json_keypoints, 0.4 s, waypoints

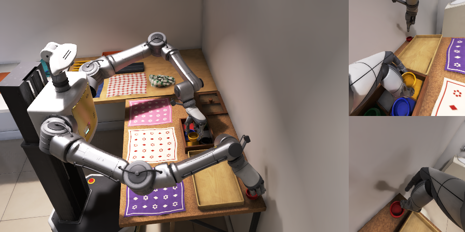R 877 -274 872, 29 18 -94, 53 -85 0, 17, tips 15 27 134, 17 73 135, 7 47 81, -11 43 71. L 623 34 854, -15 -25 -96, -86 52 0, 29, tips 13 -17 134, 17 -77 135, 7 -49 67, -11 -46 60. Base. Camera 641 -988 1805, -8 78 -63, 100 8 -4
{"right": {"points": [842.2, -296.0, 984.2, 867.6, -258.8, 871.5, 887.1, -290.1, 871.6], "thumb": [14.8, 27.2, 133.8], "index": [16.6, 73.5, 135.5], "middle": [6.8, 47.0, 80.6], "ring": [-10.7, 43.4, 71.1]}, "left": {"points": [640.6, 64.3, 968.7, 602.0, 46.9, 853.8, 644.2, 21.5, 854.0], "thumb": [13.2, -17.5, 133.8], "index": [16.7, -77.1, 135.2], "middle": [6.8, -48.7, 67.5], "ring": [-10.9, -46.3, 59.9]}, "base": [0.0, 0.0, 0.000]}

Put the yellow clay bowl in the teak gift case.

{"right": {"points": [842.3, -296.1, 984.1, 867.6, -258.9, 871.3, 887.1, -290.3, 871.4], "thumb": [15.2, 27.2, 133.8], "index": [16.5, 73.8, 135.5], "middle": [6.7, 47.0, 80.7], "ring": [-10.7, 42.7, 71.7]}, "left": {"points": [640.8, 63.8, 964.5, 608.7, 42.5, 849.6, 637.9, 25.0, 849.7], "thumb": [14.0, -27.8, 132.2], "index": [17.5, -67.5, 133.3], "middle": [6.8, -48.3, 67.2]}}
